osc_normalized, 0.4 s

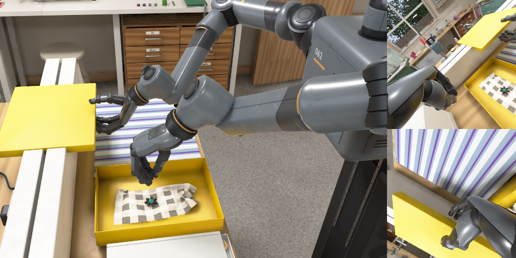R 671 -301 162, 98 -18 -7, -7 1 -100, 52, tips 17 14 124, 27 81 125, 6 82 125, -16 83 121. L 542 90 254, -1 0 -100, -99 17 1, 0, tips 16 -42 123, 24 -53 125, 6 -51 125, -13 -52 121. Camera 598 738 834, -17 -79 -58, -98 18 4

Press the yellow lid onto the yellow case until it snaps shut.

[0.135, -0.002, 0.001, 0.000, 0.000, 0.000, -0.17, 0.000, 0.000, 0.000, 0.000, 0.000, 0.000, 0.000, 0.000, 0.000, 0.000, 0.000, 0.000, 0.000, 0.000, 0.000, 0.000, 0.000, 0.000, 1.00, 0.000, 0.000, 0.000, 0.000, 0.000, 0.000, 0.000, 0.000, 0.000, 0.000, 0.000, 0.000]
